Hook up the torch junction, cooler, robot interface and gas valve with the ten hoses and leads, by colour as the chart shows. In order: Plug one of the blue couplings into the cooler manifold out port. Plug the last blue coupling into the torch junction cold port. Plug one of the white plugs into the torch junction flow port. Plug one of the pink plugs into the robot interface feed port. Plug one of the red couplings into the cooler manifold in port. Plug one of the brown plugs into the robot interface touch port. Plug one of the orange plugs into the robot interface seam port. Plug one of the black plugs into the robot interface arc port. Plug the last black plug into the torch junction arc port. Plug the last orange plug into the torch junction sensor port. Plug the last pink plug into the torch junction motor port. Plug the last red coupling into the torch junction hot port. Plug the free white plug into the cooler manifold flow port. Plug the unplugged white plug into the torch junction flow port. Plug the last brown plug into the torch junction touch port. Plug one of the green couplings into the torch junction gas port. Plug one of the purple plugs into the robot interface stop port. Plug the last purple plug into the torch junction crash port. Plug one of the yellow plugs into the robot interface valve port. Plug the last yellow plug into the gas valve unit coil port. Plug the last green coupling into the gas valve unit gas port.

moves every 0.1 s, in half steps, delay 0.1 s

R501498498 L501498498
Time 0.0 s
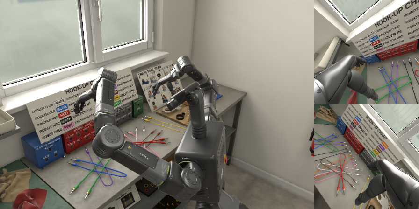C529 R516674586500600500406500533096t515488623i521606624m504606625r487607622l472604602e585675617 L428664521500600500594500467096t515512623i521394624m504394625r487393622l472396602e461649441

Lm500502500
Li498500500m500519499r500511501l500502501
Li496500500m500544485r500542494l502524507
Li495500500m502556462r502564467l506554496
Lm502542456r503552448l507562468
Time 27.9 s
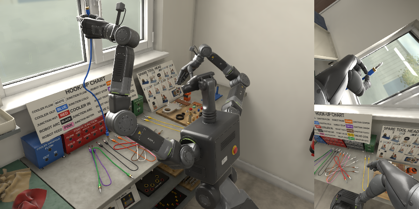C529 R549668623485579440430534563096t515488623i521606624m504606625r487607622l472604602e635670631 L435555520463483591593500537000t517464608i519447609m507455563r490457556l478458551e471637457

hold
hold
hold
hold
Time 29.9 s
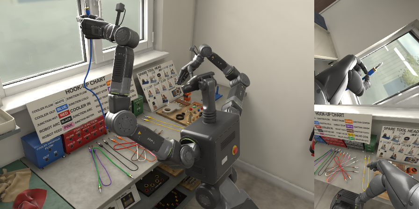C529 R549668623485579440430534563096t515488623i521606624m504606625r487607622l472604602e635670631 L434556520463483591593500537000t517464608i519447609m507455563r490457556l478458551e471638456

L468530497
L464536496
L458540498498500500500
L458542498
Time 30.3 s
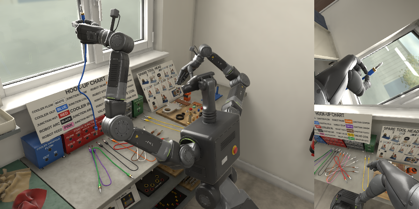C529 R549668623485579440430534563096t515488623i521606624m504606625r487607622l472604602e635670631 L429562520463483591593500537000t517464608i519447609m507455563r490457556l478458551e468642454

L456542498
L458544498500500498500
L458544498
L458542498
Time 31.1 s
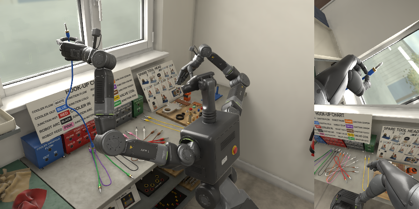C529 R548668623485579441430534563096t515488623i521606624m504606625r487607622l472604602e635670631 L411579520463485592593500537000t517464608i519447609m507455563r490457556l478458551e461656448

L462540497
L468538497
L477536497498500499500
L483534498
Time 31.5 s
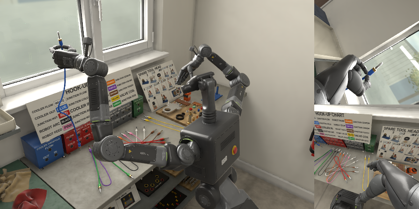C529 R548668623485579441430534563096t515488623i521606624m504606625r487607622l472604602e635671631 L404588520463486592593500537000t517464608i519447609m507455563r490457556l478458551e460660445

L491528496496500499500
L497526497496500499500
L499526496496500499500
L501528496495500497500
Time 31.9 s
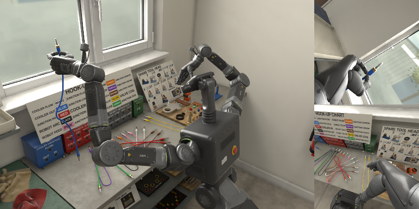C529 R548668623485579441430534563096t515488623i521606624m504606625r487607622l472604602e635671631 L401594520463489592593500537000t517464608i519447609m507455563r490457556l478458551e459664443

L504530493493502498500
L507534486491502496500
L510542475486504495500
L512552466482504494500
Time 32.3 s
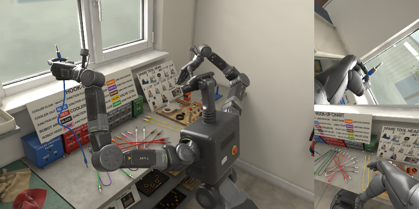C529 R548668623485579440430534563096t515488623i521606624m504606625r487607622l472604602e635671631 L401601519463493593593500537000t517464608i519447609m507455563r490457556l478458551e460667439

L515564453477504491500
L520574446473506490500
L524582437469506489500
L525586434469506489500
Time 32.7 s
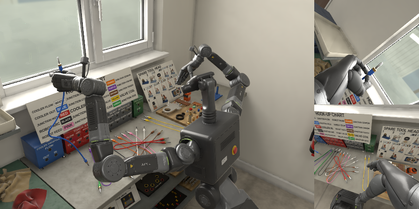C529 R548668623485579440430534563096t515488623i521606624m504606625r487607622l472604602e635671631 L404614511466508594594500534000t517464608i519447609m507455563r490457556l478458551e463673431

L529588431471506489500
L529588431473504490500
L532590427473504492500
L532592427473502492500
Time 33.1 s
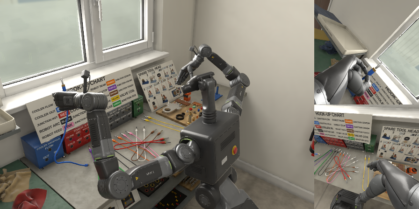C529 R548668623485579441430534563096t515488623i521606624m504606625r487607622l472604602e635671631 L409632498470529591595500531000t517464608i519447609m507455563r490457556l478458551e469682420

L527594432475500492500
L520598440475498492500
L511602450473496490500
Re500498500 L501606463473494490500e539534472
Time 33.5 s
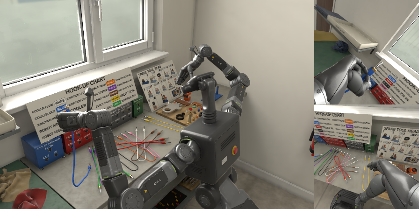C529 R549668623485579441430534563096t515488623i521606624m504606625r487607622l472604602e635671631 L414651484472545585595500531000t517464608i519447609m507455563r490457556l478458551e480691409

L489606478471490489500
L478608493471486489500
L467608508468482485500
L462604521465480484500
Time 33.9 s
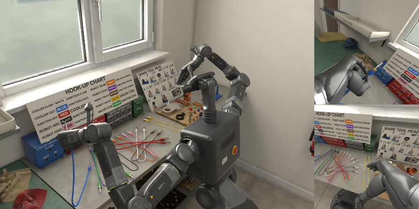C529 R549668623485579441430534563096t515488623i521606624m504606625r487607622l472604602e635670631 L412673478471562573593500538000t517464608i519447609m507455563r490457556l478458551e486696405

L457598535463476482500
L453594546462472480500
L453586554461470476500
L454578558463468476500
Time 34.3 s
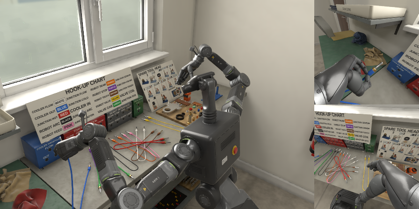C529 R549668623485579441430534563096t515488623i521606624m504606625r487607622l472604602e635670631 L404694483470581551586500551000t518464608i519447609m507455563r490457556l478458551e477691411

L459566553468472477500e419470598
L467554543475476481500e440472582
L478534528482484486500e460480565
L488520517489490490500
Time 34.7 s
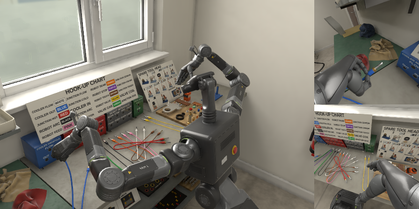C529 R548668623485579441430534563096t515488623i521606624m504606625r487607622l472604602e635670631 L396709492476593527575500567000t518464608i519447609m507455563r490457556l478458551e462685428

L496510509495494495500
L499504502
hold
hold
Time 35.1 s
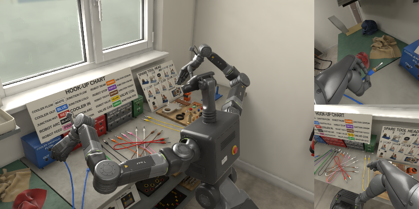C529 R548668623485579441430534563096t515488623i521606624m504606625r487607622l472604602e635670631 L394712494479596521571500571000t517464608i519447609m507455563r490457556l478458551e459684434

hold
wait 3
L504496501
hold
hold
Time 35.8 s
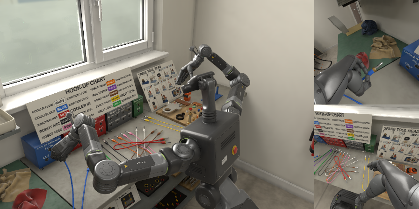C529 R548668623485579441430534563096t515488623i521606624m504606625r487607622l472604602e635670631 L394712495479596521571500570000t517464608i519447609m507455563r490457556l478458551e459684434

hold
L505510495498500499500
L510524489495500497500
L518548481492500494500
L523566474489500490500
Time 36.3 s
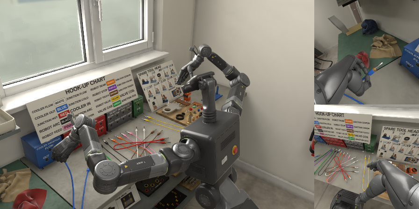C529 R548668623485579441430534563096t515488623i521606624m504606625r487607622l472604602e635670631 L394713494480596520571500570000t518464608i519447609m507455563r490457556l478458551e459684434

L526586471487500489500
L521590476487502489500
L508580492489502490500
L492562510492500492500
